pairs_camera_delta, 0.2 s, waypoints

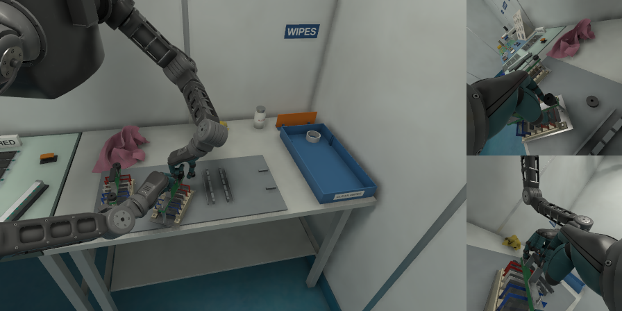R -207 95 878, 30 16 94, 36 -93 4, 0, tips 21 44 81, 17 51 125, 6 44 74, -10 40 66. L -176 67 958, -5 77 63, 100 8 -2, 16, tips 15 -25 124, 14 -69 125, 6 -43 69, -10 -42 61. Base. Camera 1568, 5 -77 -63

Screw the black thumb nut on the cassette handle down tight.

R: position x=-1 y=+7 z=+6 rotation rx=-0.8 ry=+0.0 rz=+0.5 thumb thumb_x=+0 thumb_y=+0 thumb_z=+0 index index_x=+2 index_y=-11 index_z=-4 middle middle_x=+0 middle_y=+0 middle_z=+1 ring ring_x=+0 ring_y=+0 ring_z=+0 | L: position x=+2 y=-15 z=+19 rotation rx=+0.3 ry=+0.1 rz=+0.0 grip=-1 thumb thumb_x=+0 thumb_y=+0 thumb_z=+0 index index_x=+1 index_y=+1 index_z=+0 middle middle_x=+0 middle_y=-1 middle_z=+3 ring ring_x=+0 ring_y=+1 ring_z=+4 | base forward=+0 left=+0 turn_left=+0.0
